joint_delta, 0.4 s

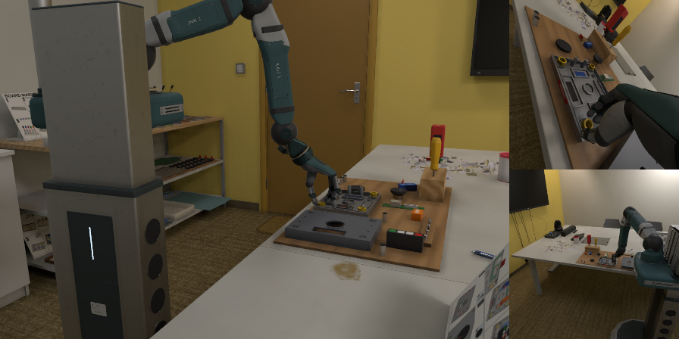R joints 64 62 111 -31 -2, 296 -455 44, -1 -2 -100, 46 -89 1, 22, tips 14 26 124, 22 63 125, 4 63 126. Torso joints 737. Base. Camera -902 -705 416, 91 35 -22, 36 -93 -1

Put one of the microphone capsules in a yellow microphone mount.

R500495503502500502t501502500i500503500m500503499 B500500500
